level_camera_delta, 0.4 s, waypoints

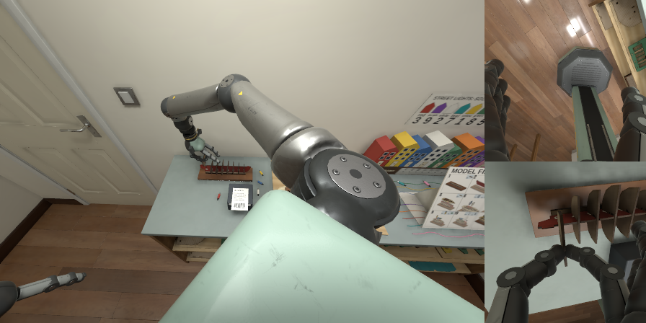R -202 621 556, 16 99 -1, 99 -16 -4, 0, tips 0 -9 144, 23 78 144, 0 5 146, -23 87 141. L -432 465 -14, 0 100 0, 63 0 78, 126, tips 0 76 145, 23 -74 147, 0 -74 147, -23 -74 147. Base. Head -51 49. Camera 767, 0 75 66, 100 0 0

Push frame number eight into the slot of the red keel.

R503508500501500501500t500520489i500500500m500469479r500503499 L500500500 B500500500 E501500
